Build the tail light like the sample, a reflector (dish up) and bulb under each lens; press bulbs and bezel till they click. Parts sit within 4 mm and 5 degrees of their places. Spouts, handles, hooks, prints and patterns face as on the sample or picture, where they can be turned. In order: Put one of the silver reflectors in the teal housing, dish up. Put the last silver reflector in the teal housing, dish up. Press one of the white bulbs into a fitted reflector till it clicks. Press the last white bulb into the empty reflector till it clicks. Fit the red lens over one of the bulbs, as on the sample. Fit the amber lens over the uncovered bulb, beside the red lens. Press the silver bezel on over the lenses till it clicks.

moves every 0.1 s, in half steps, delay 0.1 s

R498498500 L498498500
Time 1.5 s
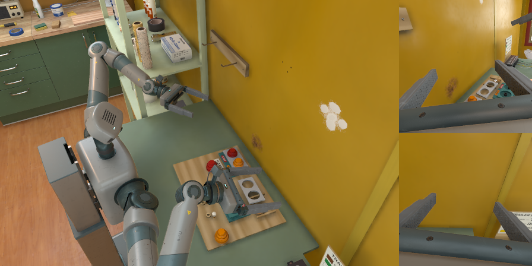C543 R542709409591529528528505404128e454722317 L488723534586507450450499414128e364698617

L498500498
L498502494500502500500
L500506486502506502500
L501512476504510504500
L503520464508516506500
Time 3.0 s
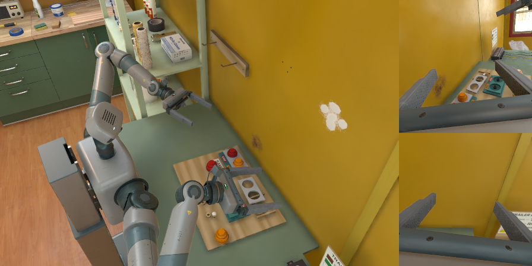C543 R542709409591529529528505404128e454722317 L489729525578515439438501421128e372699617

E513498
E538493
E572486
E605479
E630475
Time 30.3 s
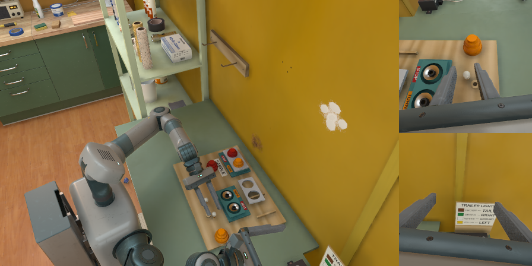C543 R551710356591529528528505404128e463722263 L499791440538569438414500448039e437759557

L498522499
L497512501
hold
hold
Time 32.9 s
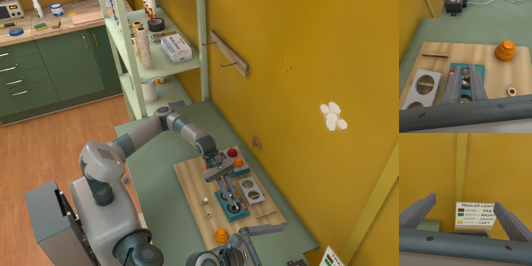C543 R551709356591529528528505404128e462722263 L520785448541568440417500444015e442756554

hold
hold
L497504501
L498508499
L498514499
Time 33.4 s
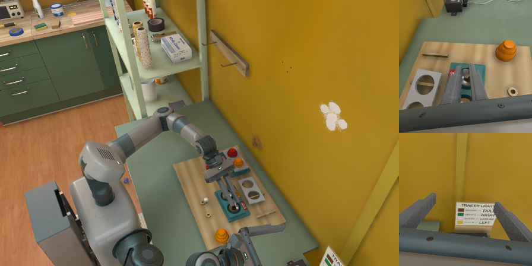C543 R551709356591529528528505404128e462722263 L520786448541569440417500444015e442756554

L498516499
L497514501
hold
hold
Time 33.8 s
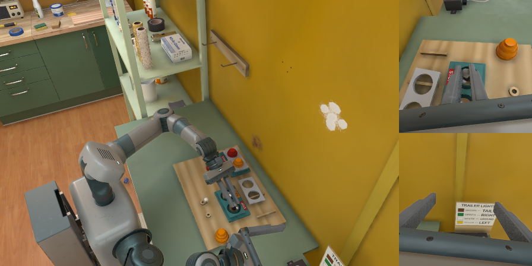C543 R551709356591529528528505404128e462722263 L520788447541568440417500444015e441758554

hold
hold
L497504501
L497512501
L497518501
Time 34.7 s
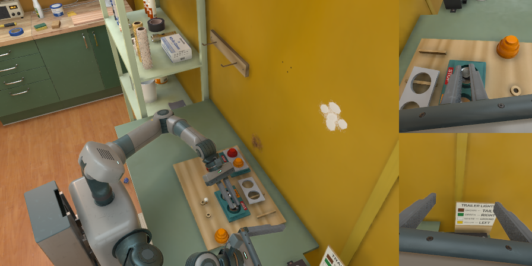C543 R551709356591529528528505404128e463722263 L520790447542567439417501444015e441760555

hold
hold
hold
L497516501
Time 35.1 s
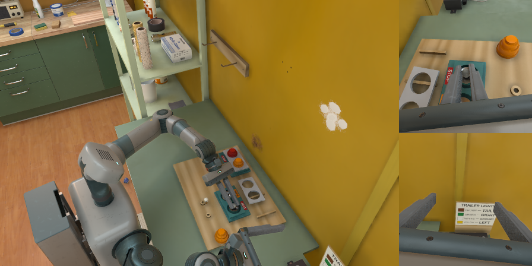C543 R551709356591529528528505404128e463722263 L520790447542567439417501444015e440760555

L497504501
L497500501
L497496501
L497494501
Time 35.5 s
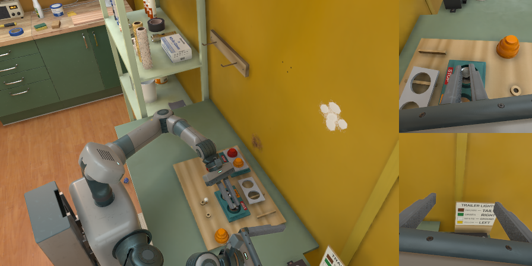C543 R551710356591530528528505404128e463722263 L520790447541568439417500444015e441759555

hold
hold
hold
L497494501500500500516
hold
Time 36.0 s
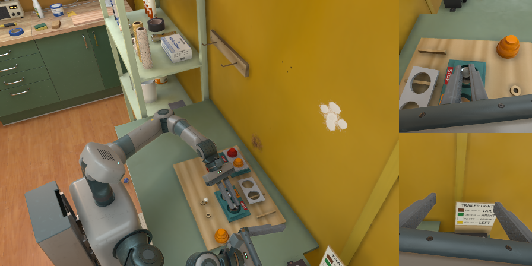C543 R551709356591529528528505404128e463722263 L520790447541569440417500444016e441759554

hold
hold
hold
hold
L494478501500498500500
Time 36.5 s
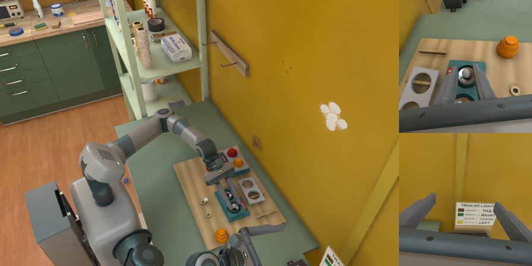C543 R551709356591529528528505404128e463722263 L520790447541568440417500444031e441758554

L489458505500496500508
L462454518502494501500
L429466530502494501500
L403480541502494501500
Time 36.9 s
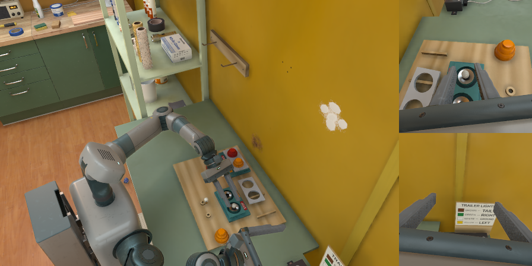C543 R551710356591529528528505404128e463722263 L516784449542569441419500442039e439755557

L389490546500494500500e411488553
L386496548500494500500
L387502547502494501500
L401508540502494501500
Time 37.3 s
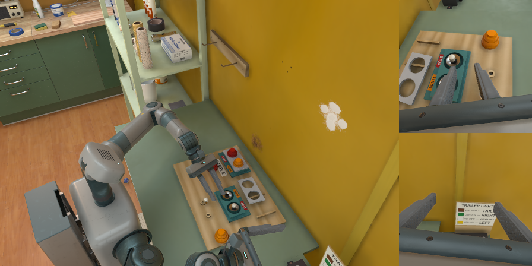C543 R551709356591529528528505404128e463722263 L497783457545569443421500438039e425753565

L421514531
L449512519
L472508510
hold
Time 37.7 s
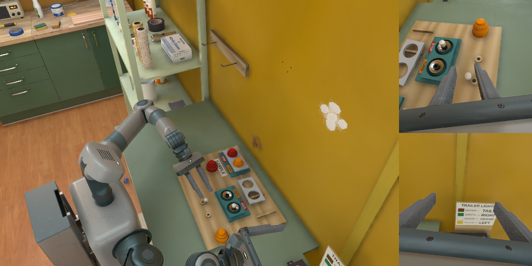C543 R551709356591529528528505404128e463722263 L490785460545569444422500437039e415754569

hold
hold
L502514494
L508530488
L509542487
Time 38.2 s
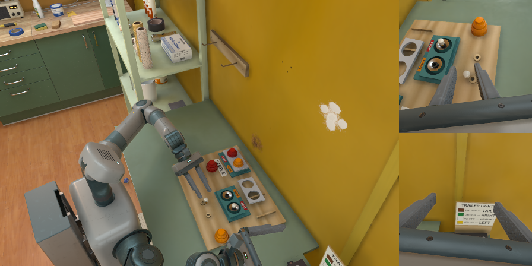C543 R551709356591529528528505404128e463722263 L489786460545570444422500437039e416755568

L507544490500498500500
L503534495e505520496
L499524497
L498512499500500500500
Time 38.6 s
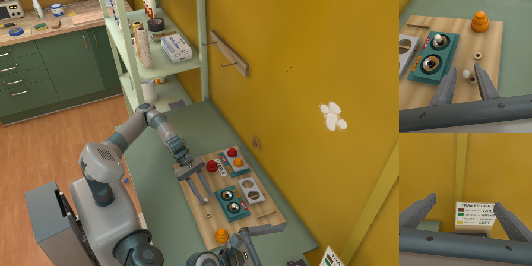C543 R551709356591529528528505404128e463722263 L491793458545570444423500437039e417759568

hold
hold
L497500501500500500460
hold
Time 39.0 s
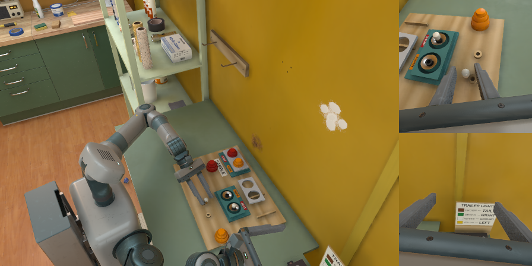C543 R551709356591529528528505404128e463722263 L491794458545570444422500437039e417760567

hold
hold
L499498502
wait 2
L497498501
hold
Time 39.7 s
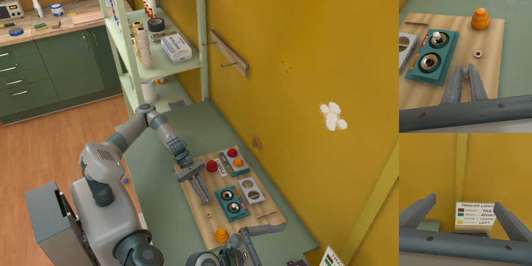C543 R551709356591529528528505404128e463722263 L491794458545570444422500437015e417760567

hold
L502476501
L509454504500498500500
L537438510
L565440517500496500500
L593456524e543474483
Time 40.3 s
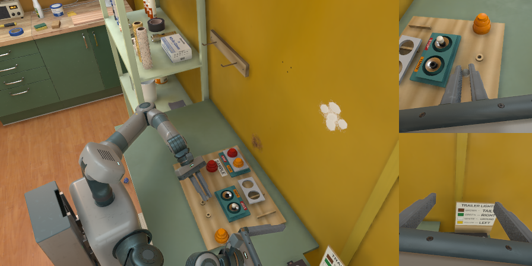C543 R551709356591529528528505404128e463722263 L494788459545570445423500436015e420755567

L606476525e544484481
L597494524501496498500
L580508520
L549512514501496498500
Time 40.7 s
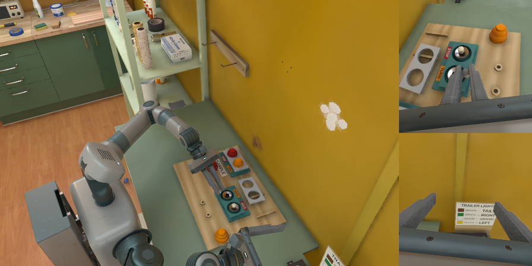C543 R551709356591529528528505404128e462722263 L509784463546570445424499435015e427753564

hold
hold
hold
L499498502
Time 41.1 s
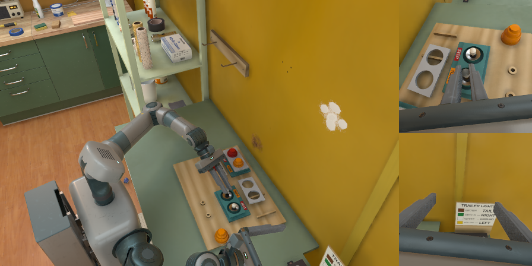C543 R551709356591529528528505404128e462722263 L514786464547570446425500434015e428754563

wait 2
L498504499
L498508499
L497514498
L497516501
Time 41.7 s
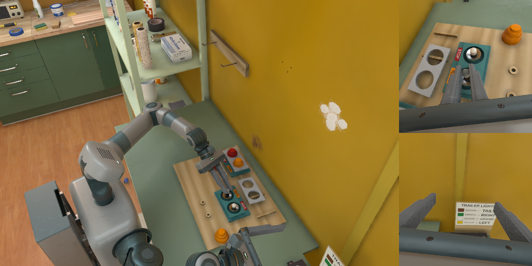C543 R551709356591529528528505404128e462722263 L514786464547570446425500434015e428755563

L496514499
L497508501
L497502501
hold
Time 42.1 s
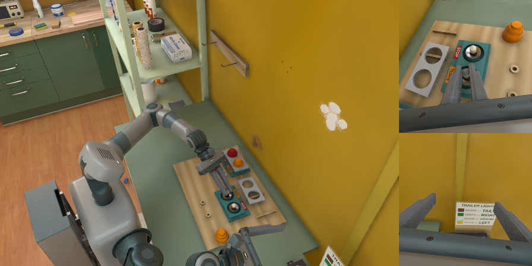C543 R551709356591529528528505404128e462722263 L514789464547570446425500434015e428756563

hold
L497506501
L497512501
L497518501
L497520501
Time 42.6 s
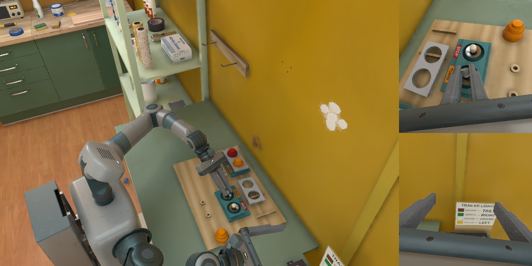C543 R551709356591529528528505404128e462722263 L514790464547570446425500434015e427757563

L497522501
L497526501
L497528501
hold
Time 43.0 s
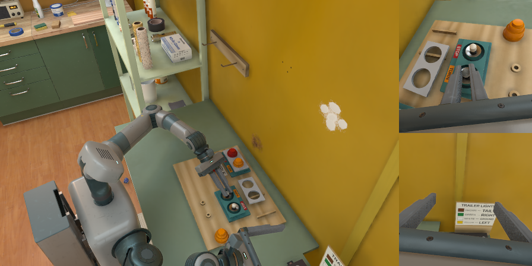C543 R551709356591529528528505404128e462722263 L514791464548569446425501434015e426759563

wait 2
L497514501
L497504501
L497498501502500504500
L497494501
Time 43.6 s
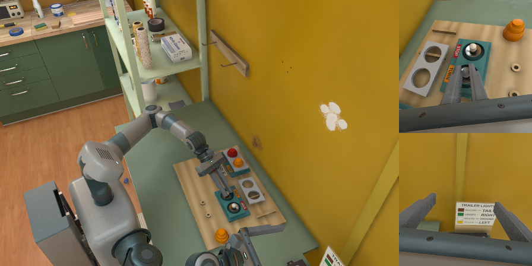C543 R551710356591529528528505404128e463722263 L514791464548569446425500434015e427758563

hold
hold
hold
hold
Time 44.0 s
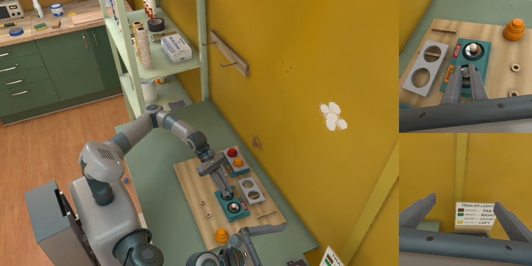C543 R551709356591529528528505404128e462722263 L514791464547570446425499434015e427758563

L497494501
hold
L497494501500500500516
hold
